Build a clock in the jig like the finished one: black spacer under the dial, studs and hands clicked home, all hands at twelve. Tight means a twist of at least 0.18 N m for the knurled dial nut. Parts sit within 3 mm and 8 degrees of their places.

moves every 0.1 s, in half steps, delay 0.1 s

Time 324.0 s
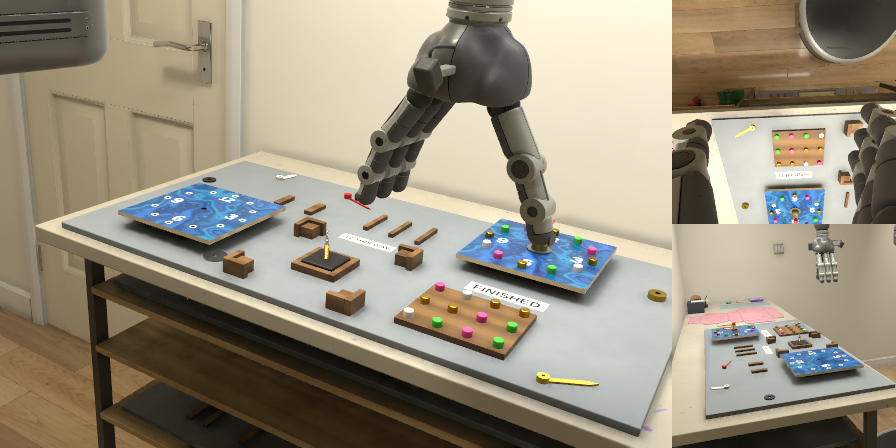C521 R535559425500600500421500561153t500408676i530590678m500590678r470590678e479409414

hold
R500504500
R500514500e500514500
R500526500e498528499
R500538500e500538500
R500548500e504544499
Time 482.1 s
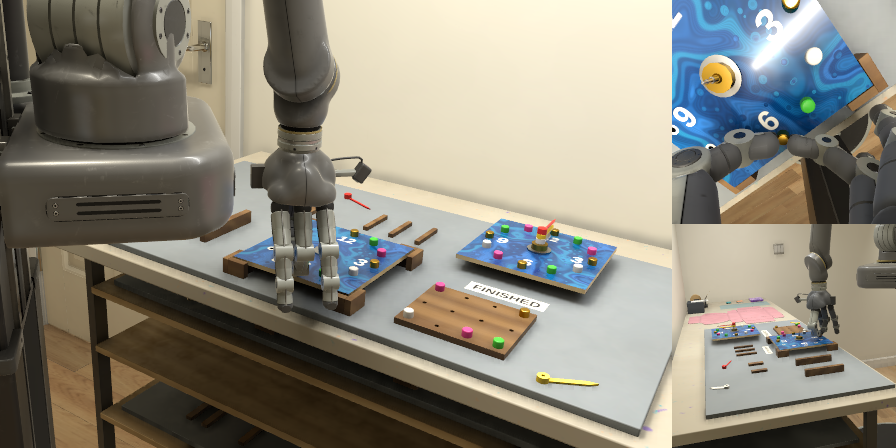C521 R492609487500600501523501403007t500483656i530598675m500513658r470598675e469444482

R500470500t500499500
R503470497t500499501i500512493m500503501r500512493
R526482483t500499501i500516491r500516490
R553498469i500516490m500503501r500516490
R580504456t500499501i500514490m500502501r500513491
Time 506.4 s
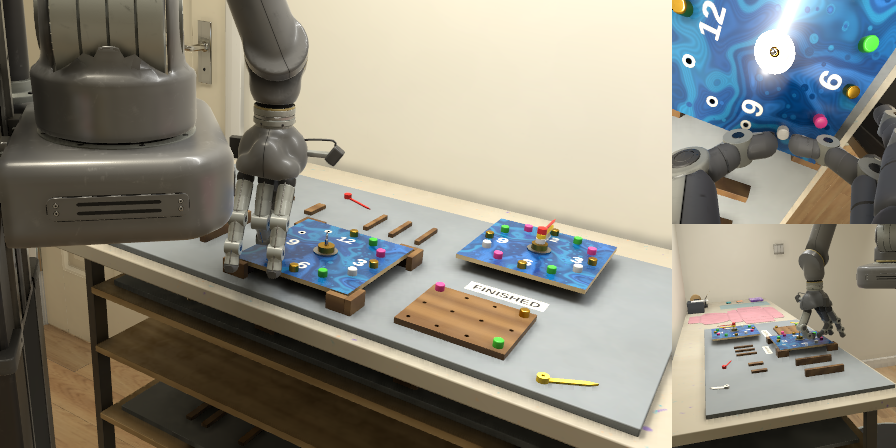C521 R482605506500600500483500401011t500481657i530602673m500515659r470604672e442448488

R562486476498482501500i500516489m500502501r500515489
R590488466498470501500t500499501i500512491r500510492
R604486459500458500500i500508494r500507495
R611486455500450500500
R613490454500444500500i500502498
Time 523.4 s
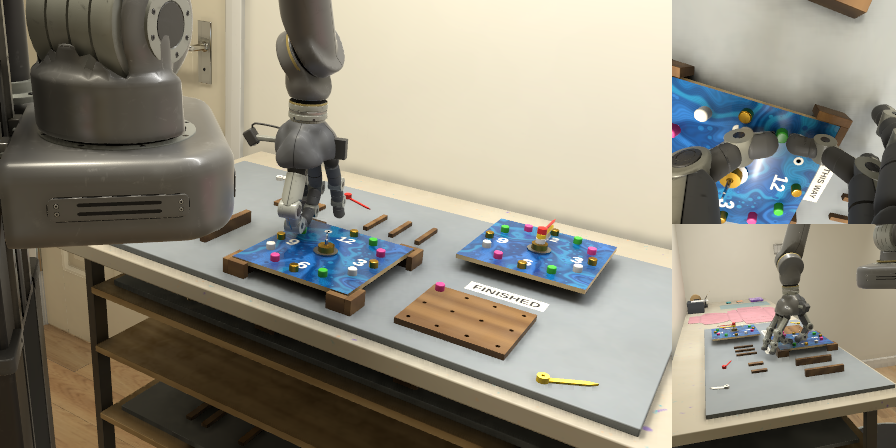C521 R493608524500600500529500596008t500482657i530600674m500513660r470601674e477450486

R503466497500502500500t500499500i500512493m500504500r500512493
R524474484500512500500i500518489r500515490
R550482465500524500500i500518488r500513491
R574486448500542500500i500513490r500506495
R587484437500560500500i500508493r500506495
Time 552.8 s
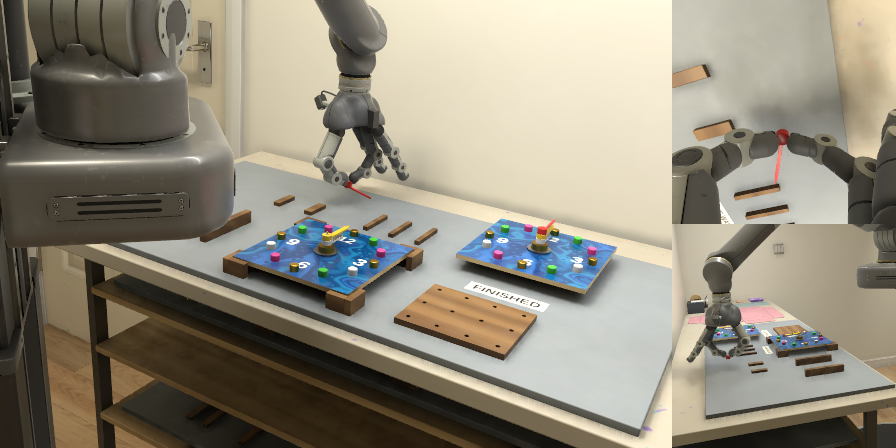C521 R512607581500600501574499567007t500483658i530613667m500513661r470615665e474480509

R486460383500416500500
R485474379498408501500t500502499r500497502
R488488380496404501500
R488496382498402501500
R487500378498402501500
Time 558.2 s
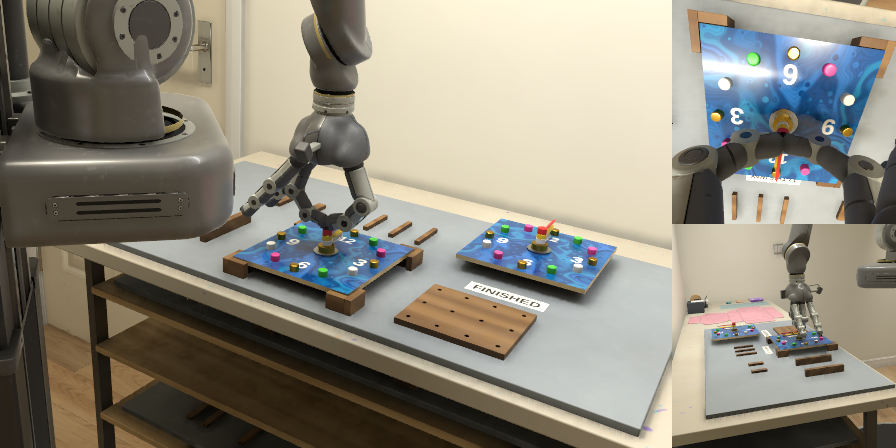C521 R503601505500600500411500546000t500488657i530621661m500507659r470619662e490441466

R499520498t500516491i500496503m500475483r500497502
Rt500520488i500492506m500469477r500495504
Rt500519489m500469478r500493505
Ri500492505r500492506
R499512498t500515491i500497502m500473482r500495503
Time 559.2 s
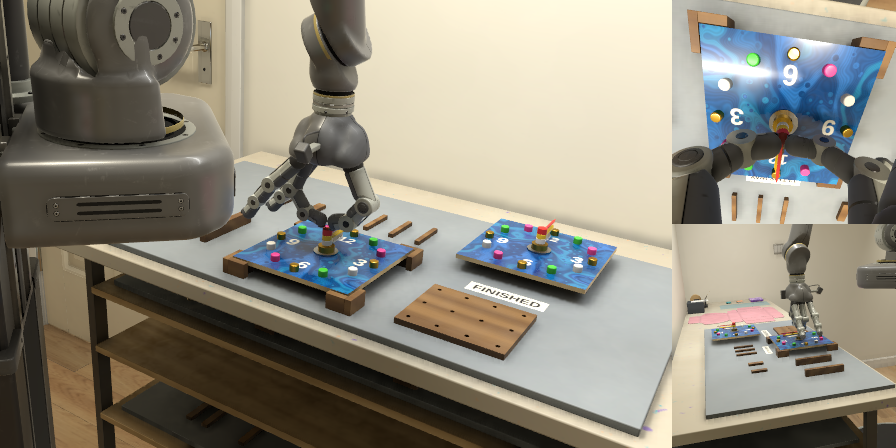C521 R503600505500600500411500546008t500483657i530621660m500514659r470616664e490441466

R499434496r500505496
R498424492i500501499r500503497
R497420490t500493500m500507500
R497418490t500485501m500515500r500501499
R495426491t500482507m500522512
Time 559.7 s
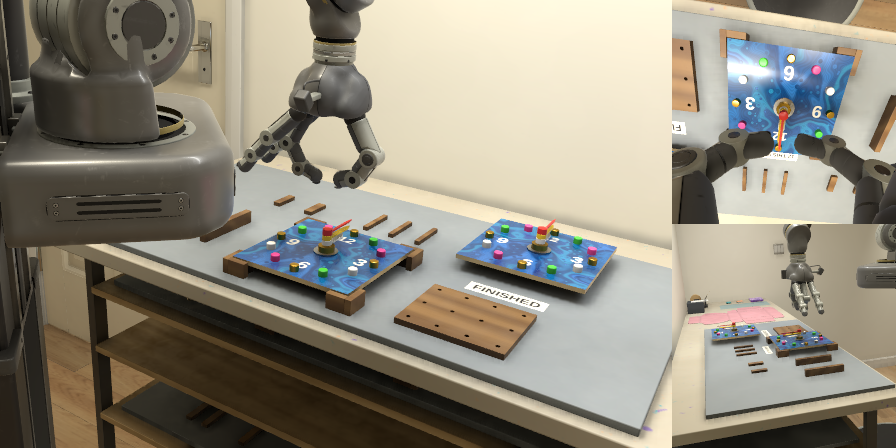C521 R502580503500600501411500545023t500476658i530624657m500522660r470625657e481431453

R497440490t500478517m500519516
R498460494t500483516
R499482498m500508508
Rt500496504
hold
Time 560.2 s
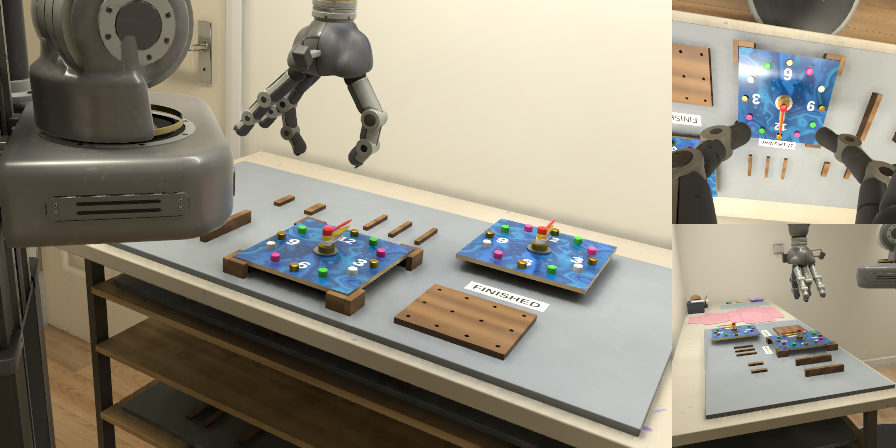C521 R501569502500600500411500545072t500451675i530625657m500546677r470625657e471426443

hold
Rt500500499
hold
hold
hold
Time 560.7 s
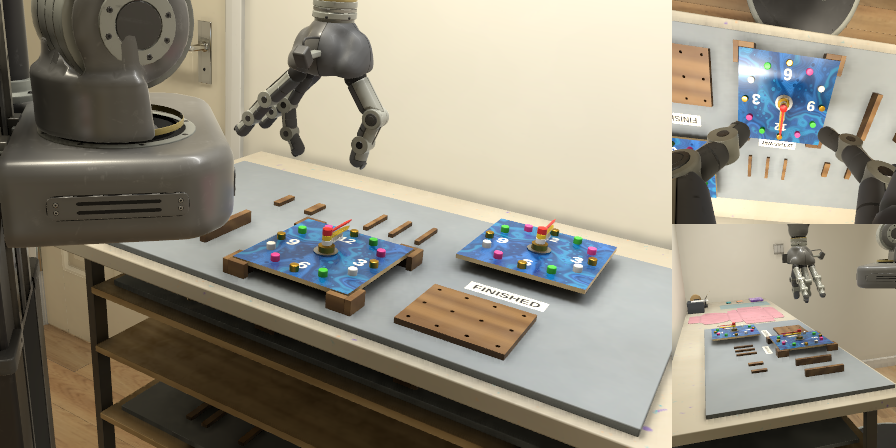C521 R501569502500600500411500546075t500450675i530625657m500548678r470625657e472426443

hold
hold
hold
hold
hold
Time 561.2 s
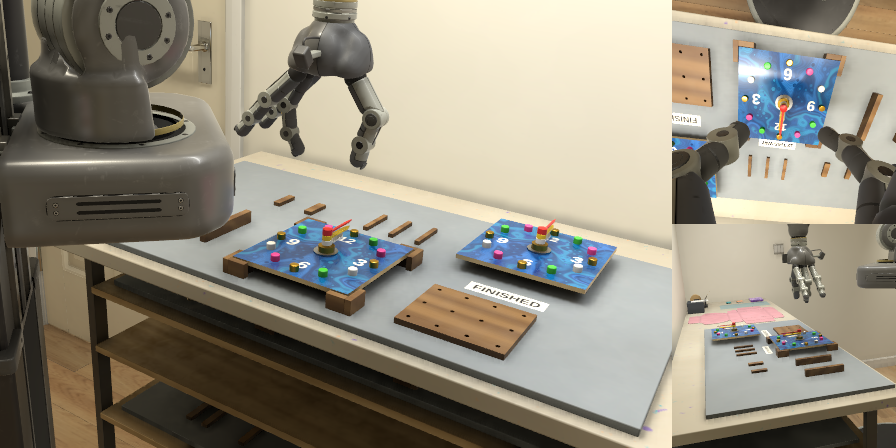C521 R501569502500600500411500546075t500450675i530625657m500548678r470625657e472426443

done
